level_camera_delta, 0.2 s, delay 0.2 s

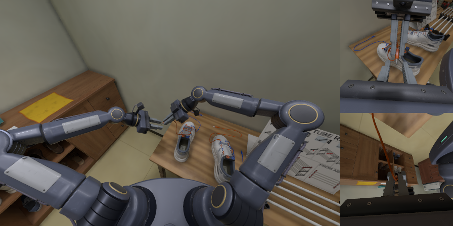R -21 482 362, -71 68 -17, 22 -1 -97, 8. L -55 500 354, 81 56 18, 22 -1 -98, 28. Base. Head 0 49. Camera 1538, 0 75 66, 100 0 0

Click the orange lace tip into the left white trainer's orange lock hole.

R501500500500500500492 L491494497500500500499 B500500500 E500500
